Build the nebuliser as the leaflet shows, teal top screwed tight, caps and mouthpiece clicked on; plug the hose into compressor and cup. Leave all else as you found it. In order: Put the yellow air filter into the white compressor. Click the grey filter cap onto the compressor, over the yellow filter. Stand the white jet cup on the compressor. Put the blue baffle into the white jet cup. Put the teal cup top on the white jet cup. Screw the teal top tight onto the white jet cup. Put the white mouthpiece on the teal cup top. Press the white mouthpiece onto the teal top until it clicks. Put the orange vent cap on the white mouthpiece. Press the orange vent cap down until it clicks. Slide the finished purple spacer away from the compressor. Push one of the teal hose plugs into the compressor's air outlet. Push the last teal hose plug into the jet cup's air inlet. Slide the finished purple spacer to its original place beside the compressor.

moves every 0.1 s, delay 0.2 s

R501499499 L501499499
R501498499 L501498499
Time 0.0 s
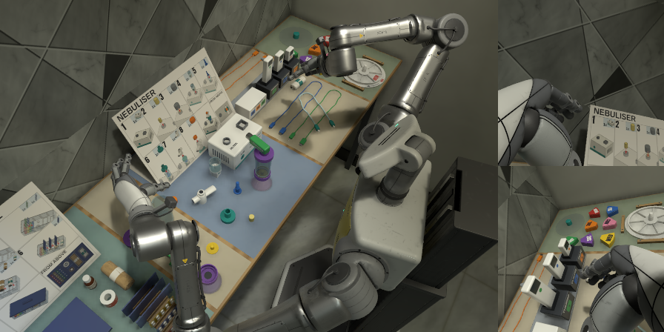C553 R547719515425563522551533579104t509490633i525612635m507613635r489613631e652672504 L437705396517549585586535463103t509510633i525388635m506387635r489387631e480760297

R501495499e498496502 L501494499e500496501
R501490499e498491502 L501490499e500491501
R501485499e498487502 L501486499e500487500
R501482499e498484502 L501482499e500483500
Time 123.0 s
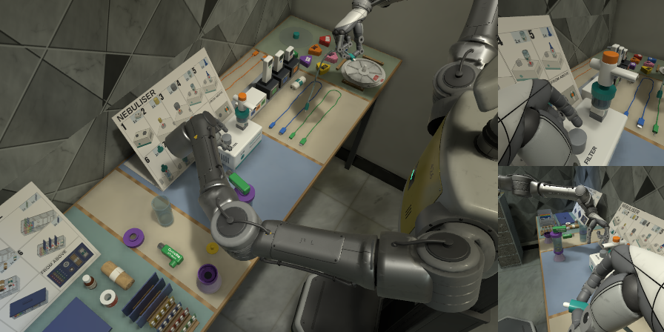C553 R585695503520582447406500465001t518538622i519562624m507549568r489547560e668623502 L487736452560578515524500403038t513486634i516411635m507453580r489456572e500681342

Rt501513495
Rt501513495
Rt501513495
Rt501513495
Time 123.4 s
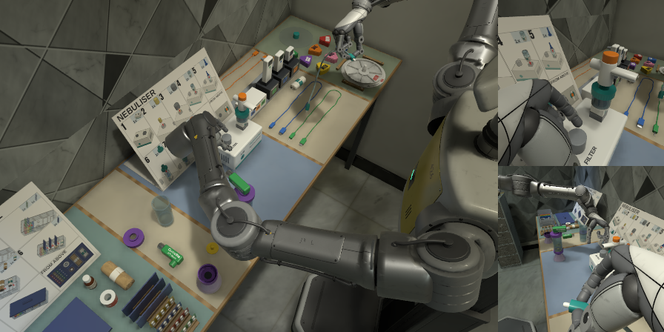C553 R585695503520582447406500465001t518538622i519562624m507549568r489547560e668623502 L487736452560578515524500403038t513486634i516411635m507453580r489456572e500681342

Rt501513495
Rt501513495
Rt501513495
Rt501513495
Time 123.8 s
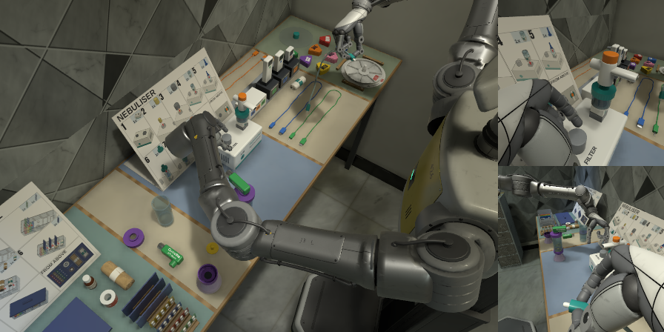C553 R585695503520582447406500465001t518538622i519562624m507549568r489547560e668623502 L487736452560578515524500403038t513486634i516411635m507453580r489456572e500681342

Rt501513495
Rt501513495
R501498499500499500500t501513495
R498496497500496500500t501513495
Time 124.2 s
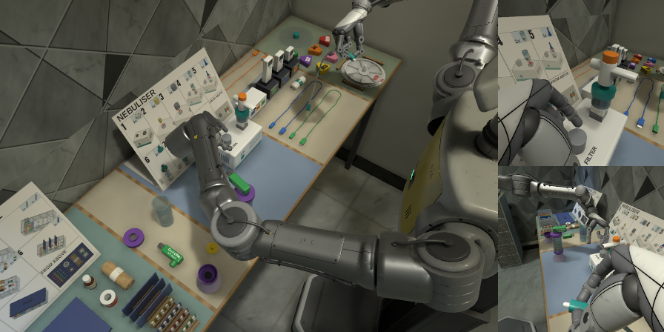C553 R585695503520582447406500465001t518538622i519562624m507549568r489547560e668623502 L487736452560578515524500403038t513486634i516411635m507453580r489456572e500681342

R494494493501492499500t501513495
R489492490501487498500t501513495
R486489488501484498500t501513495
R483489486501482498500t501513495
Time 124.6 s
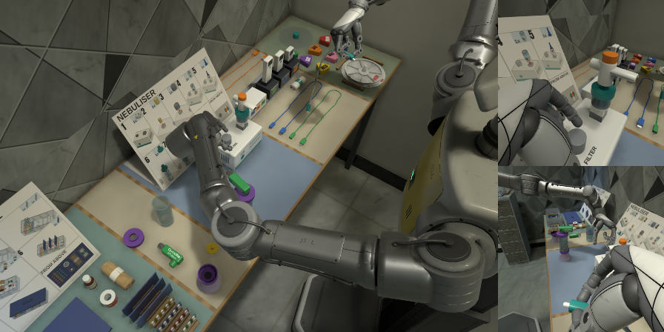C553 R583693501528582450411502454001t518538622i519562624m507549568r489547560e663624505 L487736452560578515524501403038t513486634i516411635m507453580r489456572e500681342

R482490484501482498500t501513495
R484492485501482499500t501513495
R488494487502482499500t501513495e466502509
R490496489502482499500t501513495e466502508
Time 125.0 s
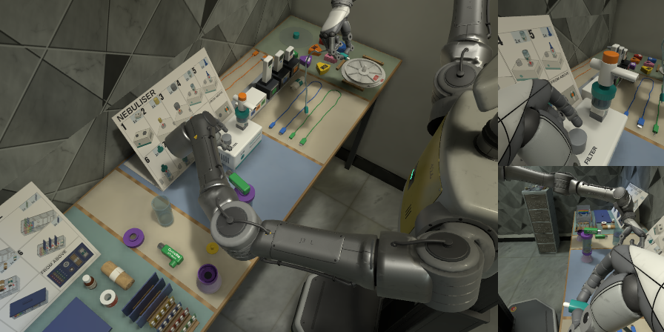C553 R576689496542582461427505432001t518538622i519562624m507549568r489547560e651627510 L487736452560578515524500403038t513486634i516411635m507453580r489456572e500681342

R490496490502482499500t501513495e467503507
R490498489502482499500t501513495
R489498488502482499500t501513495
R488499487502482499500t501513495
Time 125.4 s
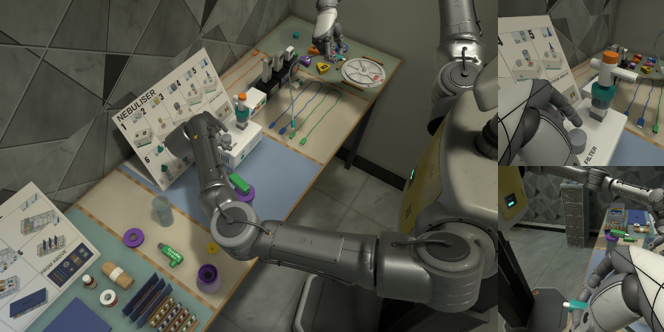C553 R572688493552582476449508415001t518538622i519562624m507549568r489547560e638628512 L487736452560578515524500403038t513486634i516411635m507453580r489456572e500681341

R488499487502482499500t501513495
R488498487502481500500t501513495
R488498487502482500500t501513495
R488499486502482499500t501513495
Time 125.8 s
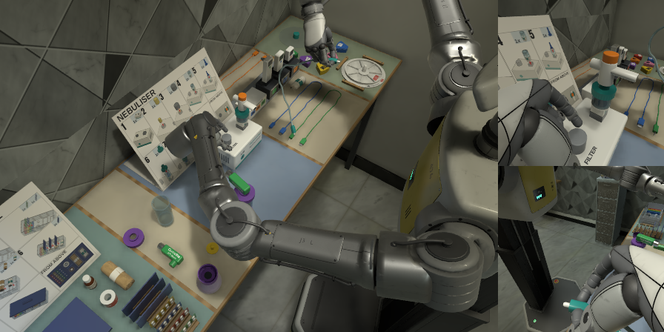C553 R566688488557582497478511403001t518538622i519562624m507549568r489547560e624629513 L487736452560578515524500403038t513486634i516411635m507453580r489456572e500681341

R488499486503482499500t500513495
R488499487503482499500t500513495
R489499487502482499500t500513495e468499494
R489499487502482500500t500513495e467497492
